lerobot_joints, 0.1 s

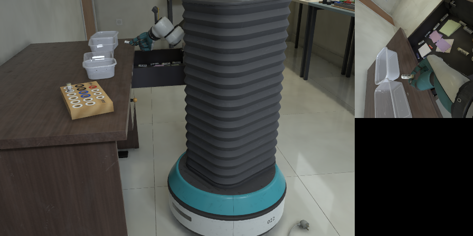R joints -42 22 108 -43 -76 -140, 164 -503 780, 68 -68 -28, -71 -49 -51, 2, tips 15 35 124, 16 59 125, 7 45 63, -10 42 57, -22 41 51. Torso joints 343. Base. Camera 977 961 1141, -53 -73 -42, -80 60 -3
{"j1.pos": -42.3, "j2.pos": 22.4, "j3.pos": 108.1, "j4.pos": -43.4, "j5.pos": -75.7, "j6.pos": -140.1, "grip.pos": 2, "thumb_x.pos": 15.1, "thumb_y.pos": 35.2, "thumb_z.pos": 124.2, "index_x.pos": 15.7, "index_y.pos": 59.3, "index_z.pos": 125.0, "middle_x.pos": 6.7, "middle_y.pos": 44.8, "middle_z.pos": 63.4, "ring_x.pos": -10.1, "ring_y.pos": 41.5, "ring_z.pos": 56.6, "little_x.pos": -21.7, "little_y.pos": 41.0, "little_z.pos": 51.1, "t1.pos": 343.3, "forward.pos": 0.0, "left.pos": 0.0, "turn_left.pos": 0.0}

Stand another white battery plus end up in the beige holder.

{"j1.pos": -35.1, "j2.pos": 18.9, "j3.pos": 113.7, "j4.pos": -34.6, "j5.pos": -83.6, "j6.pos": -128.2, "grip.pos": 0, "thumb_x.pos": 16.2, "thumb_y.pos": 47.0, "thumb_z.pos": 120.4, "index_x.pos": 17.0, "index_y.pos": 48.5, "index_z.pos": 121.3, "middle_x.pos": 6.6, "middle_y.pos": 44.8, "middle_z.pos": 63.5, "ring_x.pos": -10.4, "ring_y.pos": 41.5, "ring_z.pos": 56.7, "little_x.pos": -21.5, "little_y.pos": 41.7, "little_z.pos": 50.4, "t1.pos": 343.3, "forward.pos": -0.1, "left.pos": -0.2, "turn_left.pos": 0.0}
